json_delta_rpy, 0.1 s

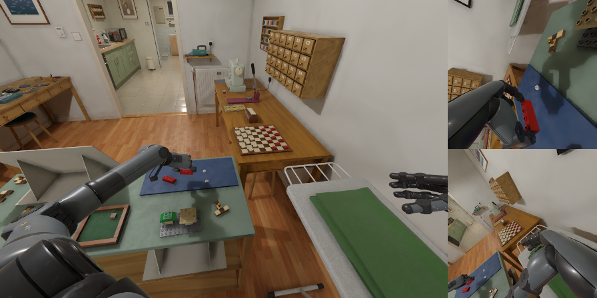R 506 -162 397, -2 88 -47, 96 -11 -25, 96, tips 17 -13 122, 29 106 123, 6 107 125, -18 107 121. L 576 508 87, 43 24 -87, -58 81 -6, 37, tips 16 -10 124, 27 -82 125, 6 -45 63, -13 -42 57. Camera 125 43 682, 69 39 -60, 49 -87 0

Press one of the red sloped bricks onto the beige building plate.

{"right": {"position": {"x": 0.0, "y": -0.1, "z": 0.0}}, "left": {"position": {"x": -7.7, "y": -5.2, "z": 4.2}, "rotation": {"roll": -0.3, "pitch": 0.0, "yaw": 4.4}, "grip": 0.23}}
